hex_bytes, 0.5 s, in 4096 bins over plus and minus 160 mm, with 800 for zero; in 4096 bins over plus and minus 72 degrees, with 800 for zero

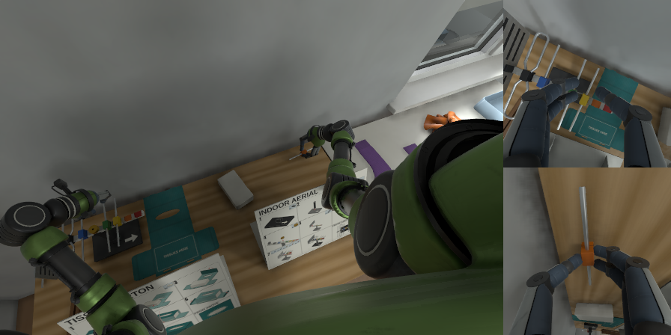R 248 896 607, -28 96 -3, 50 12 -86, 14, tips 0 -15 145, 12 17 146, -12 16 146. L -490 684 261, -26 91 33, 76 -2 65, 24, tips 0 21 145, 12 -20 146, -12 -21 147. Base. Camera 1708, 0 87 50, 100 0 0

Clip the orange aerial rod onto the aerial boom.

6827CB6B37E97F57B2FF9800800800800800800800800800800800800800800800CEF800800800800800800800800800800800800
